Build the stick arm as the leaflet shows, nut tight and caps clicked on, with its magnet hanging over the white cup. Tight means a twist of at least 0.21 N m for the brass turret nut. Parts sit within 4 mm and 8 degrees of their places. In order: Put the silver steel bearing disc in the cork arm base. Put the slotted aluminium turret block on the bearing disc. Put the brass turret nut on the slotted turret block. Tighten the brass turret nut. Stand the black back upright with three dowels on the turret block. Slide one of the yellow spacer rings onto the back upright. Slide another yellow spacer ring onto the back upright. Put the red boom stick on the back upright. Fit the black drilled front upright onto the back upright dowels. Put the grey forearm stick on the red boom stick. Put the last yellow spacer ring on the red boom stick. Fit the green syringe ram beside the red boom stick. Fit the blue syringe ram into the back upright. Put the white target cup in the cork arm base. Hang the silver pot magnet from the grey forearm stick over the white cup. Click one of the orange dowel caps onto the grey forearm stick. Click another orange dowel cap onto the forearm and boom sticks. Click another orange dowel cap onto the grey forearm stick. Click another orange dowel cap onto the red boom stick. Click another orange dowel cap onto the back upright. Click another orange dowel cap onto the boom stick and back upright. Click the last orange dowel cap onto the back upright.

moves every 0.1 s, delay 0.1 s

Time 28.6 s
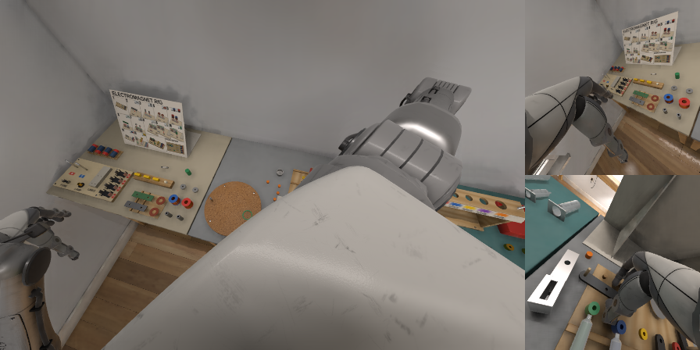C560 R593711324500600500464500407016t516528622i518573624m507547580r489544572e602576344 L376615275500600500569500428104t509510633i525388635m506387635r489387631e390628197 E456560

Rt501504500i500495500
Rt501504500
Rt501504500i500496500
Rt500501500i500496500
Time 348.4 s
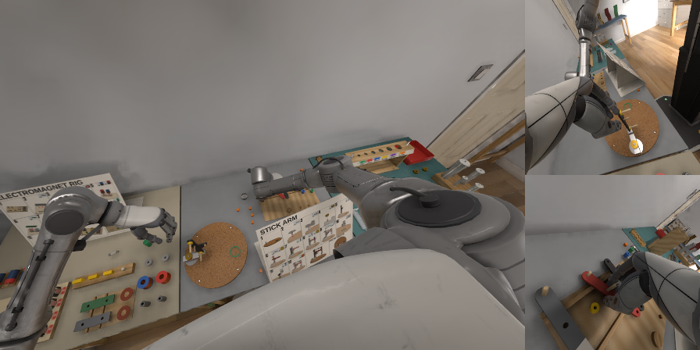C552 R513710391503600496579500562015t516537634i525567635m507567635r489544563e557613338 L418642298508598481407500463011t516463634i524436635m507436635r489435631e374624222 E476552

R501491499t502523491r500501498
R500483499t502523491r500501499e504491507
R500478499t501523491r500502499
R501484500t501523491
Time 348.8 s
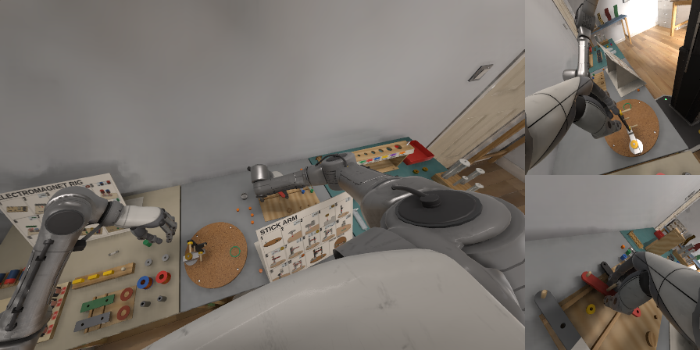C552 R513705391503600496579500562014t516537634i525567635m506567635r489545561e559611339 L418642298508598481407500463011t516463634i524436635m507436635r489435631e374624222 E476552

Rt501523491
Rt501523491
R500499499t501523492
Rt501523492
Rt501523491
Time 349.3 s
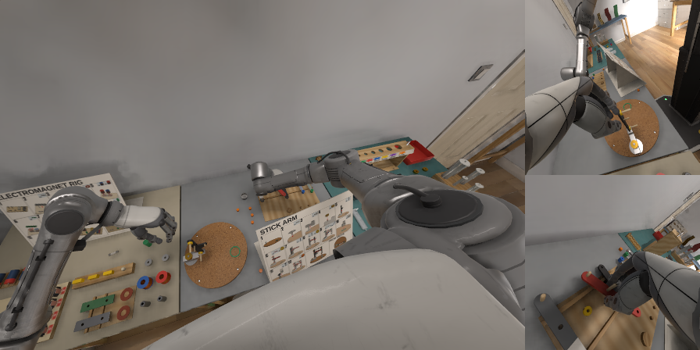C552 R513703391503600496579500562014t516537634i525567635m506567635r489547560e561609341 L418642298508598481407500463011t516463634i524436635m507436635r489435631e374624222 E476552

Rt501523491
Rt501523491
R500497499500499500500t501523491 L501501501
R499485499499495498500t501523491 L504510509500502500500
R498472500499490496500t501523491 L508521518500504500500
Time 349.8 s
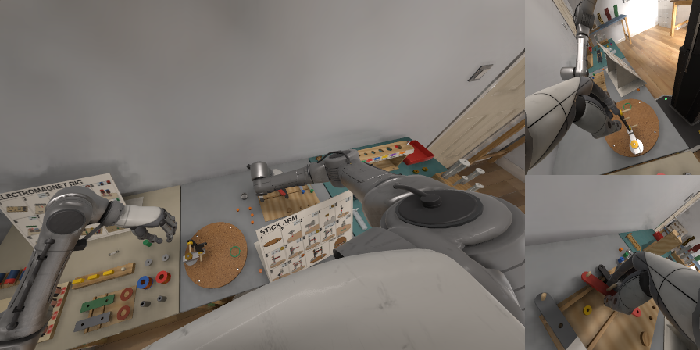C552 R513702390503600496578500563014t516537634i525567635m506567635r489547560e561609341 L418643299508598481407500463011t516463634i524436635m507436635r489435631e374624222 E476552

R496466499499486496500t500523491e510479512 L512529525500505500500
R496464499499483496500t500523492e512476513 L513533528501505500500
R495463498500481497500t500523492e514476511 L514532521501505500500
R494463498501481498500t500523491e515476509 L514527511501505501500
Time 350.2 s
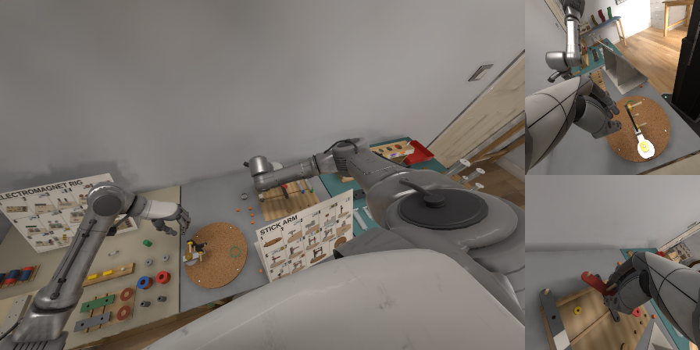C552 R512687390510599496562496579015t516537634i525567635m506567635r489547560e566601345 L423656309507598479404500470011t516463634i524436635m507436635r489435631e379627231 E476552

R493463497502481499500t500523491e515476508 L511516496
R493463497502481500500t500523491e516474508 L507505485501501500500
R493464496502481501500t500523491 L504500487
R493463497502481501500t500523491 L501499494
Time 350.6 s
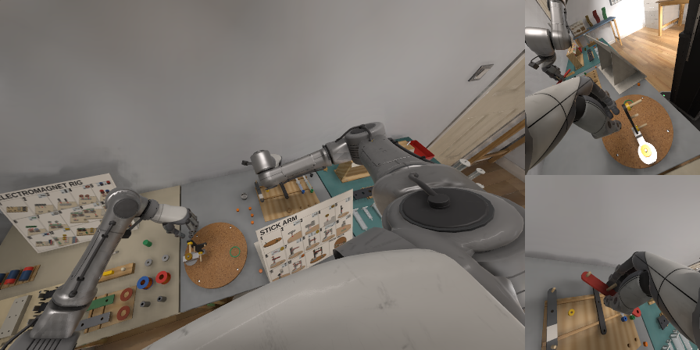C552 R509672390511599503537493593014t516537634i525567635m506567635r489547560e573590348 L427662307506598480403500474011t516463634i524436635m507436635r489435631e382630231 E476552

R494464498502481502500t500523491
R494464499502481502500t500523491
R494465498503481503500t500523491e519473501
R494464498503481504500t500523491
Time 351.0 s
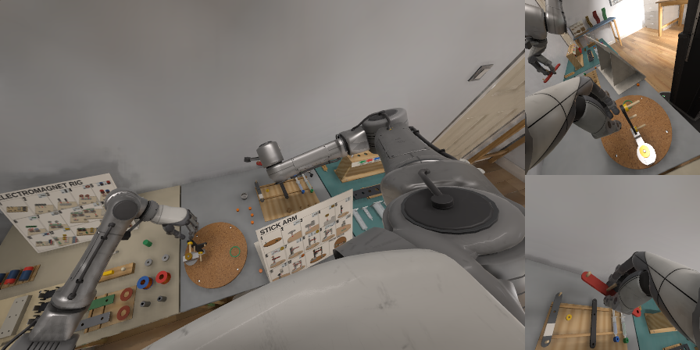C552 R506656390508599509510490599014t516537634i525567635m506567635r489547560e582580349 L427662307506598480403500474011t516463634i524436635m507436635r489435631e382630230 E476552

R494464497503482504500t500523491
R493464496504482504500t499523491
R493466495505482503500t499522491
R494468494505481503500t499522491e517477494
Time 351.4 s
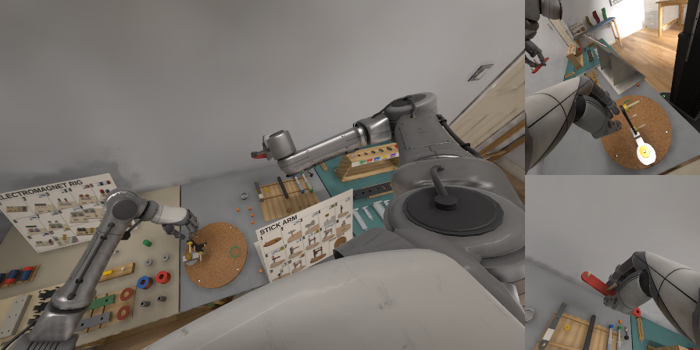C552 R502639389498598517480483596014t516537634i525567635m506567635r489547560e593567348 L427662307506598480403500474011t516463634i524436635m507436635r489435631e382630230 E476552

R493469492505481502500t499523491i499488496
R493470490506482502500t499523491m500489496
R493473488508483501500t499523492
R493476486508483501500t499523492
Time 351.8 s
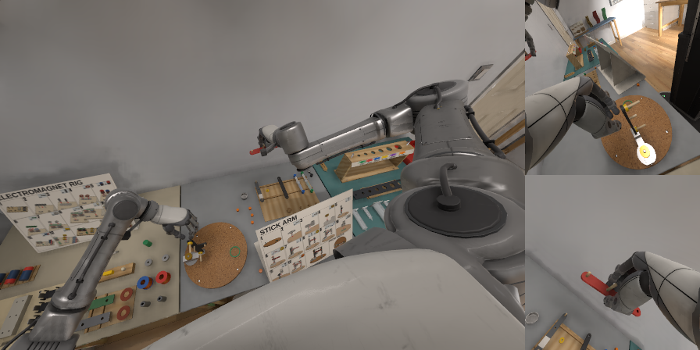C552 R499629386492597524458475587015t516537634i526567635m507567635r489547560e598560345 L427662307506598480403500474011t516463634i524436635m507436635r489435631e382630230 E476552

R493479484509483500500t499522491
R493481482510484499500t499523491
R492483480511485499500t499523491
R492486479512485499500t499522491e506497496
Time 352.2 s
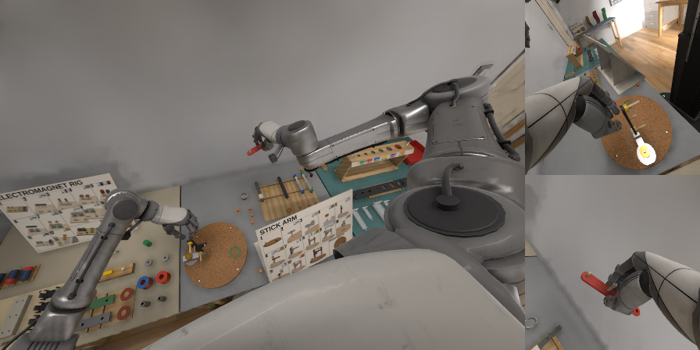C552 R495620380486593535438464570014t516537634i526567635m507567635r489547560e603557342 L427662307506598480403500474011t516463634i524436635m507436635r489435631e382630230 E476552

R493489477512486498500t499522491
R493491475513487497500t499522491
R493494474514487497500t499522492 L500499499
R493497473515488497500t499522492
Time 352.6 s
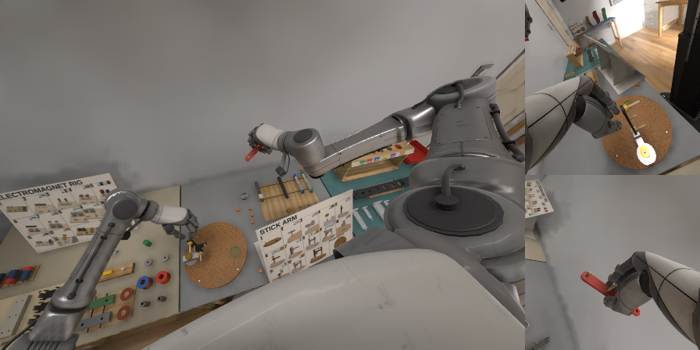C552 R492615371481585549424455547015t516536633i526567635m507567635r489547560e605557340 L427662307506598480403500474011t516463634i524436635m507436635r489435631e382630231 E476552

R493499472515489497500t499522492
R493501471515490496500t499522492
R493503471516491496500t499523492e493516504
R493505470517491497500t499523492
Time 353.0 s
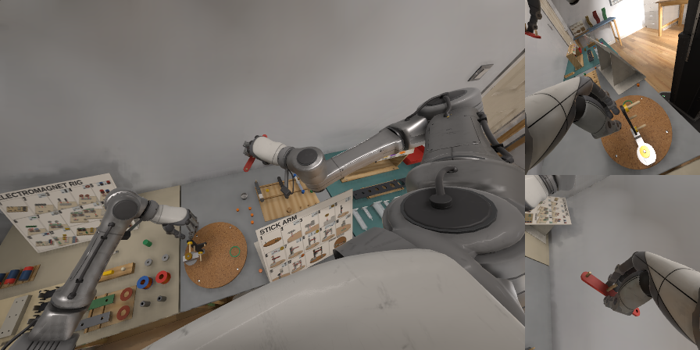C552 R489614359475571566415451521015t516536634i526567635m507567635r489547560e604565341 L427662307506598480403500474011t516463634i524436635m507436635r489435631e382630231 E476552

R494506470517491497500t499523492
R495508469517492496500t499523491
R494509469517493497500t499523491
R494510471516494497500t499523491e487526502
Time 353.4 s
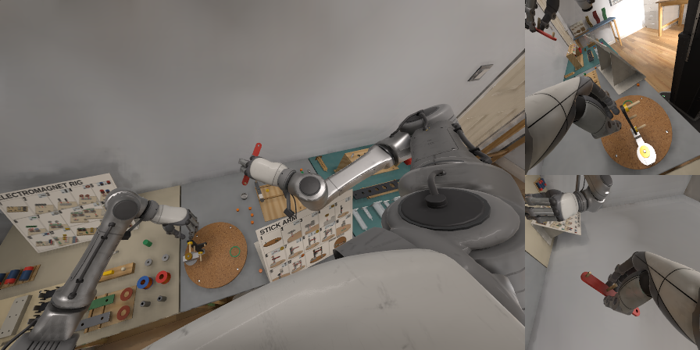C552 R486617348471556578412453500015t516536634i526567635m507567635r489547560e601573341 L427662307506598480403500474011t516463634i524436635m507436635r489435631e382630231 E476552

R497507482510496498500t499522491
Rt499522492m499489495
Rt499522492
R500499499t499522492
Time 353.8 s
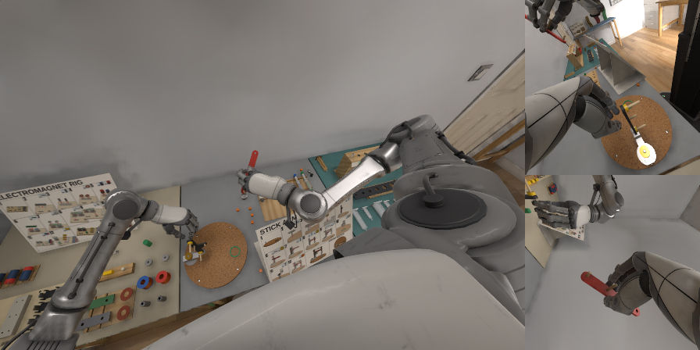C552 R485619342468547582411455491015t516536634i526567635m507567635r489547560e598580341 L427662307506598480403500474011t516463634i524436635m507436635r489435631e382630231 E476552

Rt499522492
Rt499523491
Rt499523491 L499500498
R499499499t499523492
Rt499522492
Rt499522492 L499499499
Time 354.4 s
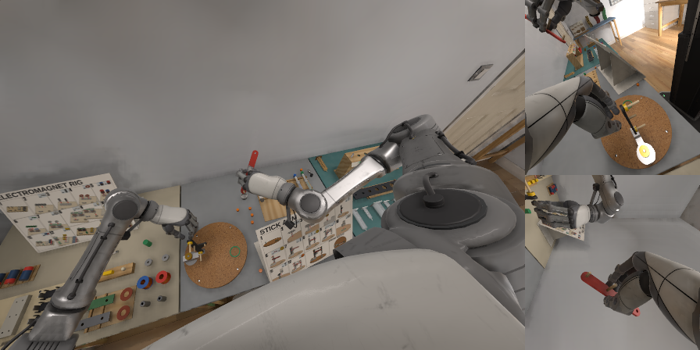C552 R485619342468547582411455491014t516536634i526567635m507567635r489547560e598580341 L427662307506598480403500474011t516463634i524436635m507436635r489435631e382630231 E476552

Rt499523491
Rt499523491
R499502491504498499500t499523492
R497507479511496498500t499522492
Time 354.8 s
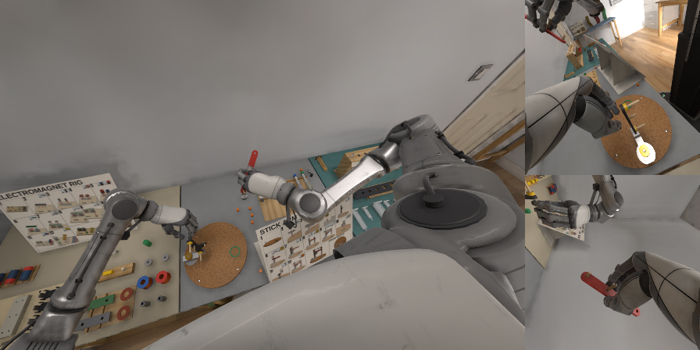C552 R485619342468547582411455491015t516536634i526567635m507567635r489547560e598580341 L426662307506598480403500474011t516463634i524436635m507436635r489435631e382630230 E476552

R495512471516494496500t499522492
R494514469518493495500t499523491e483526497
R493514469518493495500t499523491e482524498
R493514469517494494500t499523492e482524498
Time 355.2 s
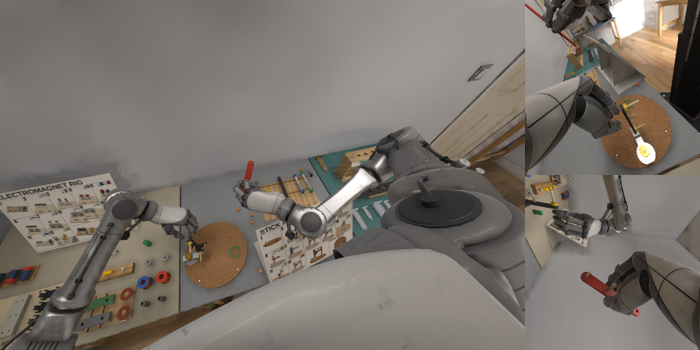C552 R483622332463531588410464475015t516536634i526567635m507567635r489547560e593590340 L426662307506598480403500474011t516463634i524436635m507436635r489435631e382630231 E476552

R493515469517494493500t499522492
R493516469516494491500t499522492
R492517470515495490500t500523491
R491517471515496489500t500523491
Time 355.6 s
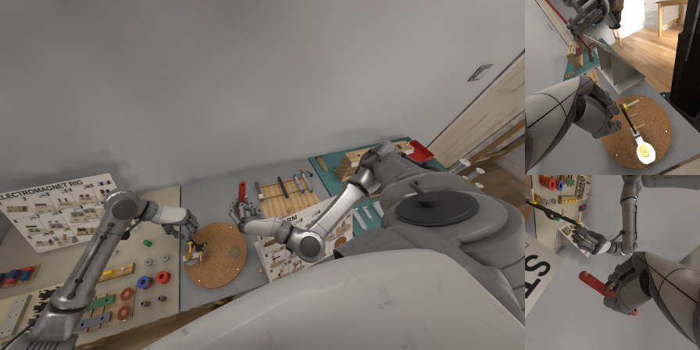C552 R479628319457513590410481460015t516536634i526567635m507567635r489547560e586601337 L426662307506598480403500474011t516463634i524436635m507436635r489435631e382630231 E476552

R491518472514496488500t500523492e480522493
R491518473513497487500t500522492e479521493
R491518476512498486500t500522492
R491518478511500484500t500523492
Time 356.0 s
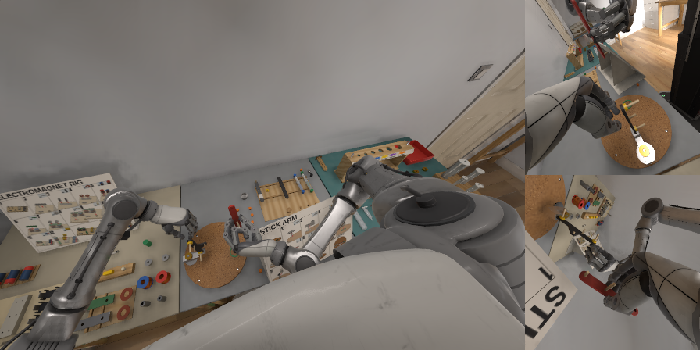C552 R475636308454501589412507454015t516536634i526567635m507567635r489547560e578612334 L426662307506598480403500474011t516463634i524436635m507436635r489435631e382630231 E476552

R491518479510501483500t500523492
R491518481509502483500t500523491e479523484
R491517483508503483500t500523491e477522483
R491516486507504483500t500523491e478522481
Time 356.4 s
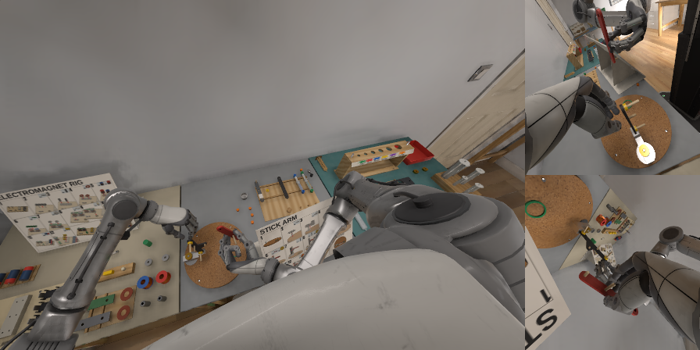C552 R471644299455498589416535458015t516536634i526567635m507567635r489547560e570622327 L426662307506598480403500474011t516463634i524436635m507436635r489435631e382630231 E476552

R491516488506505482500t500522492e478521479
R492516490506505482500t500522492e478520479
R492515490505506483500t500522492e477519478
R492515491505506483500t500522492e476518477
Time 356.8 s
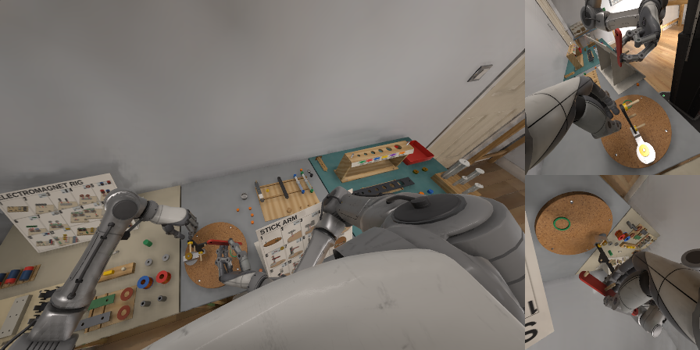C552 R467652294461500592428562470014t516536634i526567635m507567635r489547560e558634315 L426662307506598480403500474011t516463634i524436635m507436635r489435631e382630231 E476552

R492514492504506482500t500522492e477515478
R493515493505506482500t500522492e476513478
R493514494505505482500t500522492e481514473
R492514494505505482500t500522492e490517465
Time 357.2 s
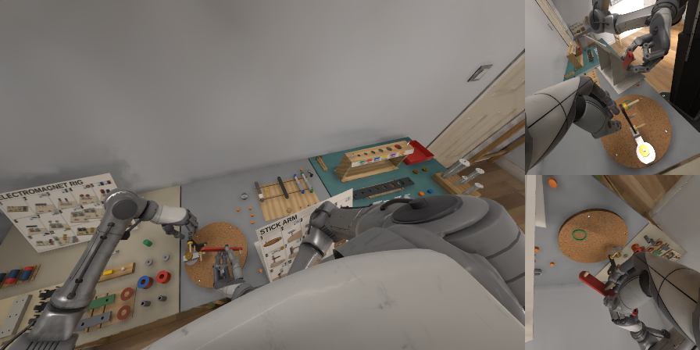C552 R464658292468502595442579479014t516536634i526567635m507567635r489547560e550638308 L426662307506598480403500474011t516463634i524436635m507436635r489435631e382630231 E476552

R493515494505504482500t500522492e495517458
R493514494505503483500t500522492e496515457
R493514496505503482500t500522492e495512459
R493514497506502482500t500522492e493510460
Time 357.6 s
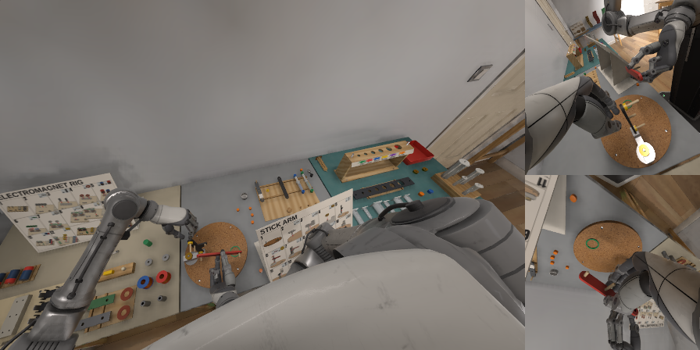C552 R461665290475501597465593489014t516536634i526567635m507567635r489547560e547645292 L426662307506598480403500474011t516463634i524436635m507436635r489435631e382630231 E476552

R493514498506500482500t500522492e493508463
R493514500505499482500t500522492e493506466
R493512503504497482500t500522492e491503477
R493510508503495483500t500522492e490500494
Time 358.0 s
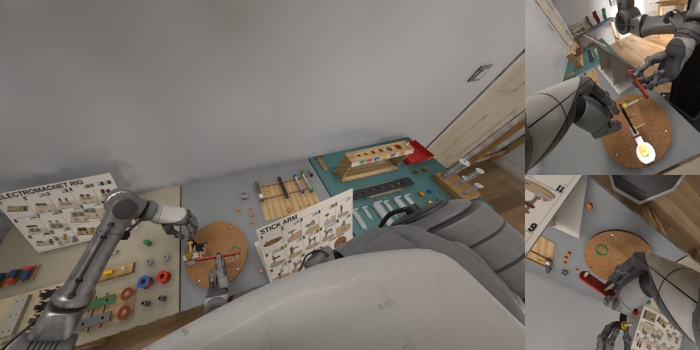C552 R457671290476500597492600498014t516536634i526567635m507567635r489547560e543649275 L426662308506598480403500474011t516463634i524436635m507436635r489435631e382630231 E476552

R494507514502495487500t500522492
R494502519501497494500t500522492
R496500517500499498500t500522492
R499499508t500522492m499488495
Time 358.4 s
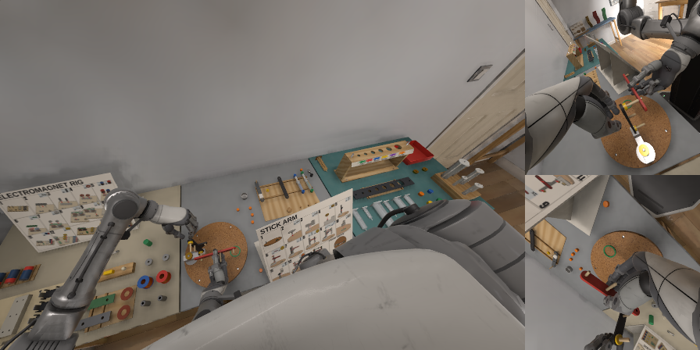C552 R454674295471501596510599502014t516536634i526567635m507567635r489547560e540649276 L426662308506598480403500474011t516463634i524436635m507436635r489435631e382630231 E476552

Rt500522492
Rt500522492
Rt500522492
Rt500522492
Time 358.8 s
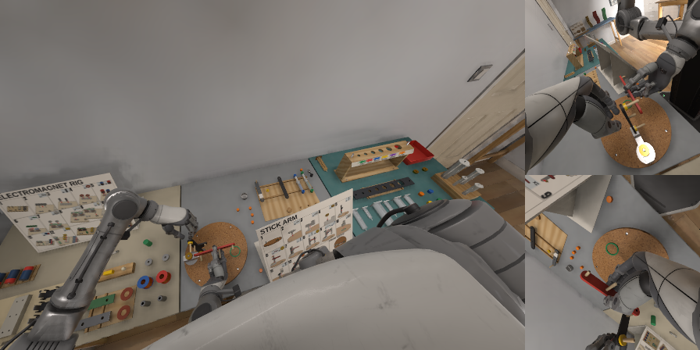C552 R453674298470502596511599501014t516536634i526567635m507567635r489547560e540648277 L426662308506598480403500474011t516463634i524436635m507436635r489435631e382630231 E476552

Rt500522492
R501499500t500522492
Rt500522492
Rt500522492
Rt500522492 L502499499
R503500500t500522492 L503499500
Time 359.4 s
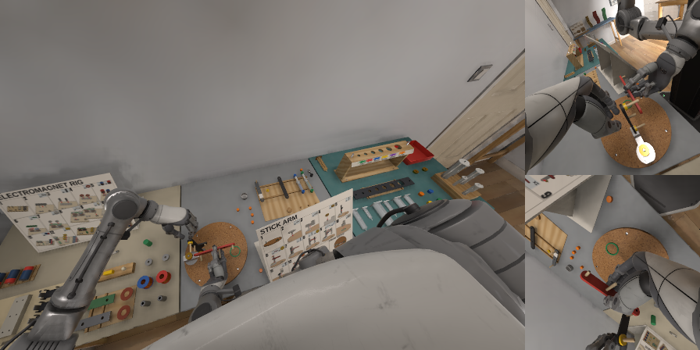C552 R453674298470502596511599501014t516536634i526567635m507567635r489547560e540648277 L426662308506598480403500474011t516463634i524436635m507436635r489435631e382630231 E476552

Rt500522492
Rt500522492
Rt500522492
Rt500522492
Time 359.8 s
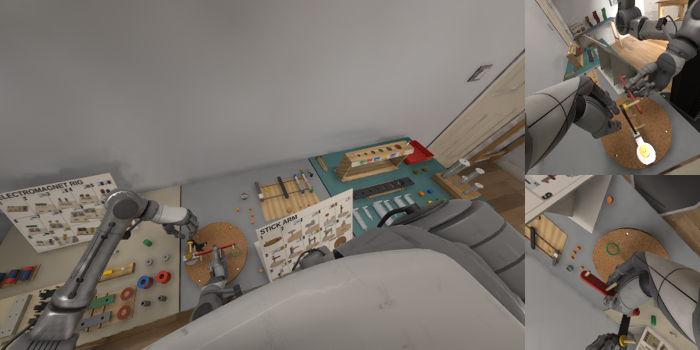C552 R454674298470502596511599501014t516536634i526567635m507567635r489547560e540648277 L427662308506598480403500474011t516463634i524436635m507436635r489435631e382630231 E476552

R501499500t500522492
R500499501t500522492
R498499503499499501500t500522492
R498498504t500522492
R498498505499499500500t500522492
Rt500522492
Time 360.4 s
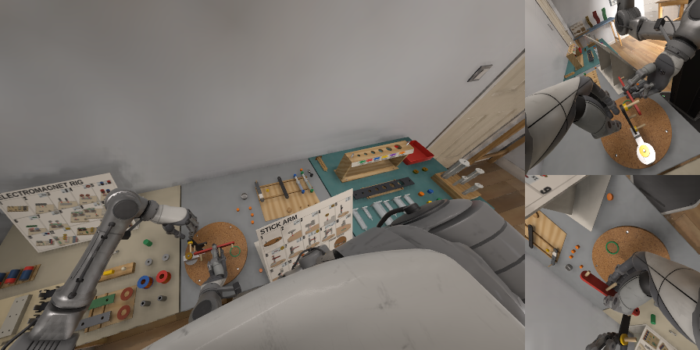C552 R453674299470503595510599501014t516536634i526567635m507567635r489547560e540648278 L427662308506598480403500474011t516463634i524436635m507436635r489435631e382630231 E476552

R501500502t500522492
Rt500522492
R501500501t500522492
R500500500t500522492
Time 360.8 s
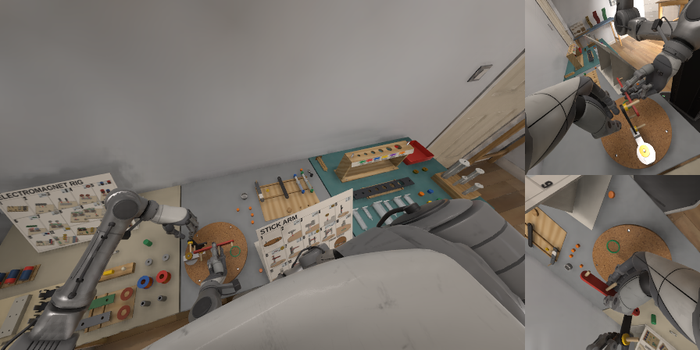C552 R452674300469503595511599500014t516536634i526567635m507567635r489547560e540648279 L427662308506598480403500474011t516463634i524436635m507436635r489435631e382630231 E476552

Rt500522492
R500498500t500522492
Rt500522492
R501498500t500522492
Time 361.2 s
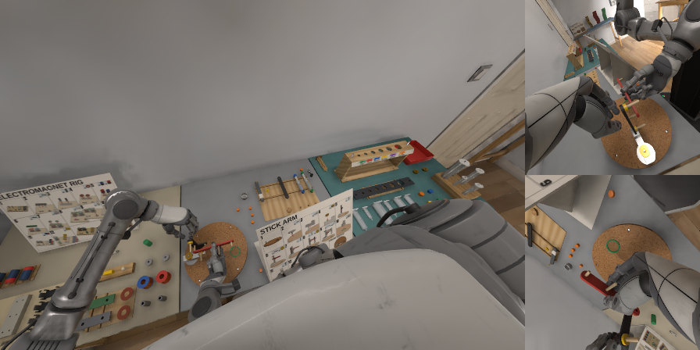C552 R452674300469503595511599500014t516536634i526567635m507567635r489547560e539648279 L427662308506598480403500474011t516463634i524436635m507436635r489435631e382630231 E476552

R502498500t500522492
R503499501t500522492
Rt500522492
R501501500t500522492
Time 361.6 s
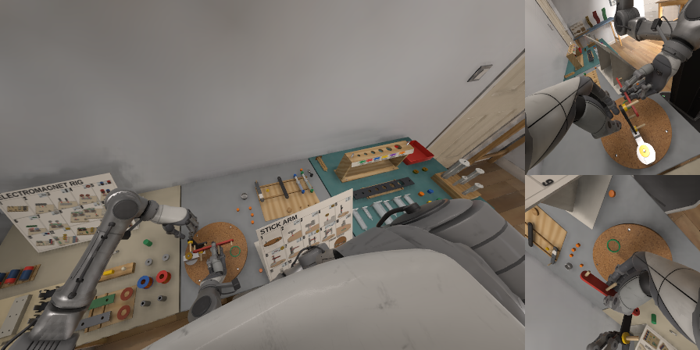C552 R452674301469503595511599500014t516536634i526567635m507567635r489547560e540648279 L427662308506598480403500474011t516463634i524436635m507436635r489435631e382630231 E476552

R500501500t500522492
Rt500522492
R500499501t500522492
Rt500522492
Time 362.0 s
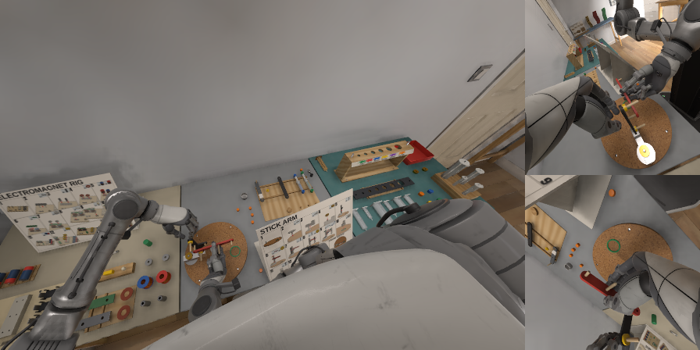C552 R452674301469503595511599500014t516536634i526567635m507567635r489547560e539648279 L427662308506598480403500474011t516463634i524436635m507436635r489435631e382630231 E476552

Rt500522492
R502499500t500522492
Rt500522492
Rt500522492
Rt500522492
Rt500522492
Rt500522492
Rt500522492
R502499498t500522492
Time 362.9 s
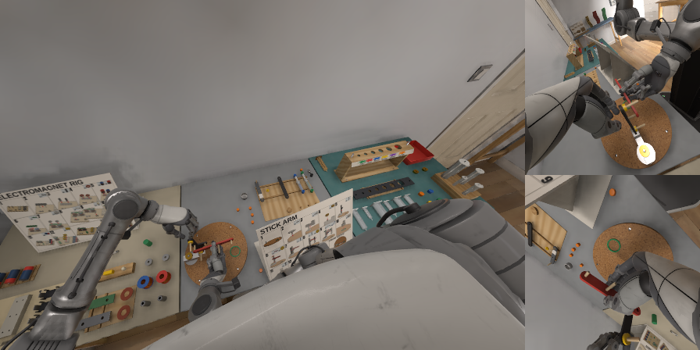C552 R452674301469503595511599500014t516536634i526567635m507567635r489547560e539648280 L427662308506598480403500474011t516463634i524436635m507436635r489435631e382630231 E476552

R502499496t500522492
R502499494t500522492
R502499494t500522492
Rt500522492
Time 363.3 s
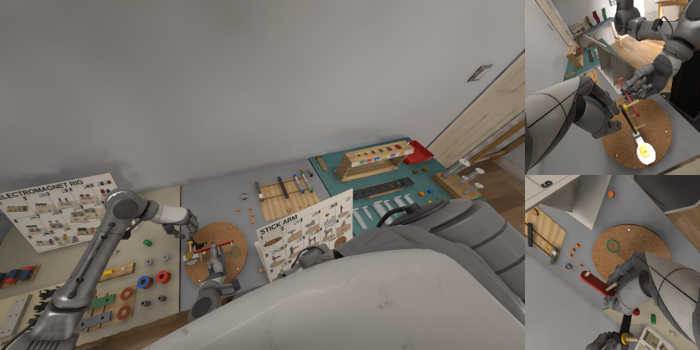C552 R452674300469503595511599500014t516536634i526567635m507567635r489547560e540648279 L427662308506598480403500474011t516463634i524436635m507436635r489435631e382630231 E476552

Rt500522492
Rt500522492
Rt500522492
Rt500522492
Rt500522492
Rt500522492
Rt500522492
R502500500499500500500t500522492
R501499501495498501500t500522492
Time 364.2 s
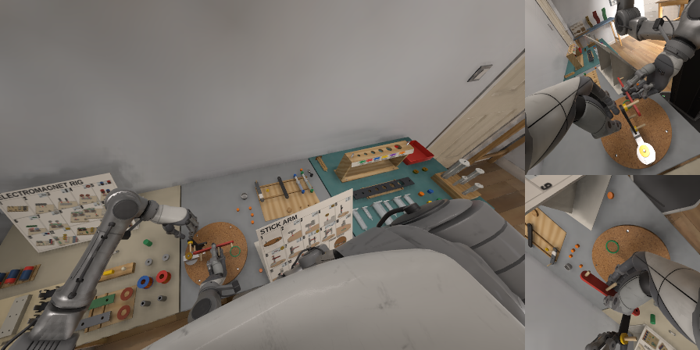C552 R452674299469503595511599500014t516536634i526567635m507567635r489547560e539648279 L427662308506598480403500474011t516463634i524436635m507436635r489435631e382630231 E476552

R500498503492497501500t500522492
R501498503t500522492
R502499502t500522492
R501500501t500522492
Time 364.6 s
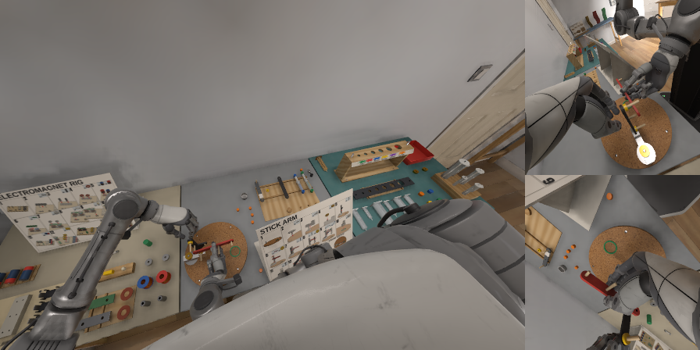C552 R452674300467510594510599493014t516536634i526567635m507567635r489547560e541648280 L427662308506598480403500474011t516463634i524436635m507436635r489435631e382630231 E476552

R500501500t500522492
Rt500522492
R500499499t500522492
R500498500t500522492
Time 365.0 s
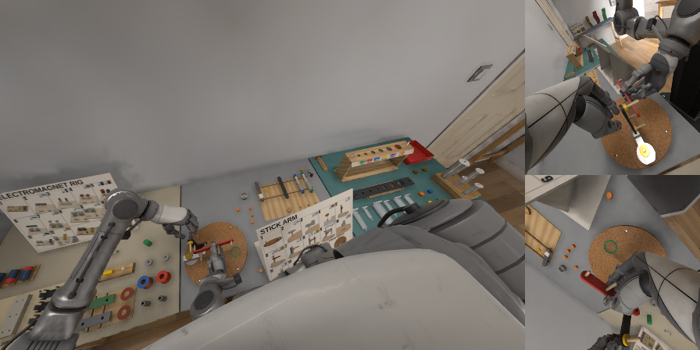C552 R452674301467510594510599493014t516536634i526567635m507567635r489547560e541648280 L427662308506598480403500474011t516463634i524436635m507436635r489435631e383630231 E476552

R500497500t500522492
R501497500t500522492
R503498500t500522492
R504500500t500522492
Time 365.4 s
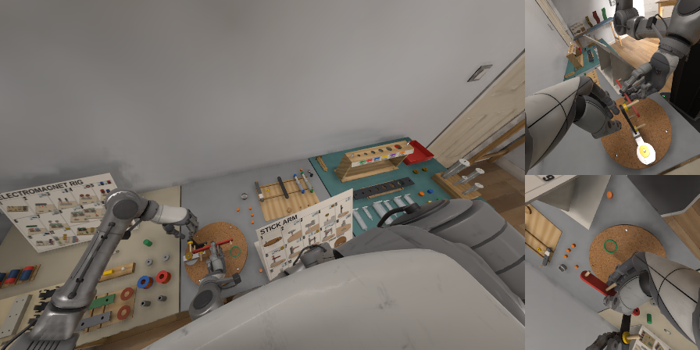C552 R451674301467510594510599493014t516536634i526567635m507567635r489547560e541648280 L427662308506598480403500474011t516463634i524436635m507436635r489435631e382630231 E476552

R503501500t500522492
R501501500t500522492
R500501500t500522492
Rt500522492
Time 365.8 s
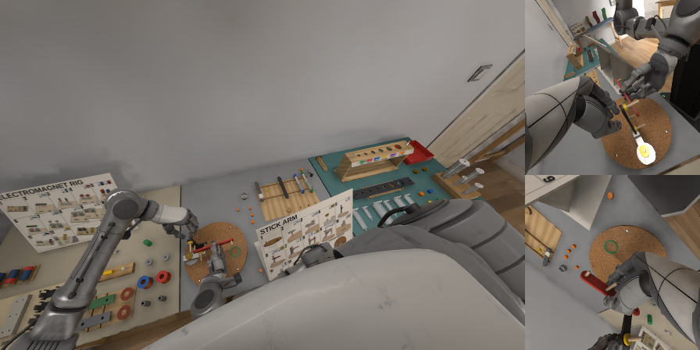C552 R452674301467510594510599493014t516536634i526567635m507567635r489547560e542648280 L427662308506598480403500474011t516463634i524436635m507436635r489435631e382630231 E476552

R499499499t500522492
Rt500522492
R500498500t500522492
R502498501t500522492
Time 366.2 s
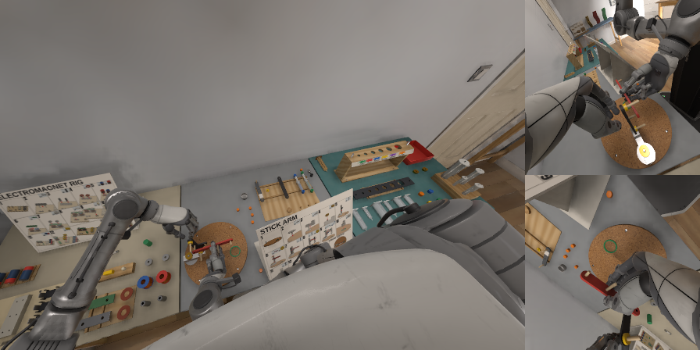C552 R451674301467510594510599493014t516536634i526567635m507567635r489547560e541648280 L427662308506598480403500474011t516463634i524436635m507436635r489435631e382630231 E476552

R503498501t500522492
R503499501t500522492
Rt500522492
R501500501t500522492
